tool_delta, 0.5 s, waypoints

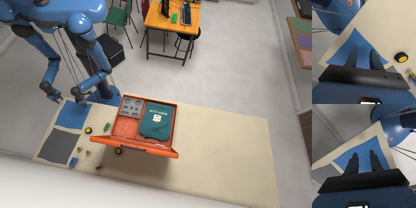R -809 1276 623, 0 100 -6, 51 5 86, 35. L -573 1275 584, -3 100 -5, 43 -4 -90, 36. Base. Camera 1377, 5 90 43, 100 -5 0

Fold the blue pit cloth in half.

R512548530498501461499 L523456531502503569500 B500500500
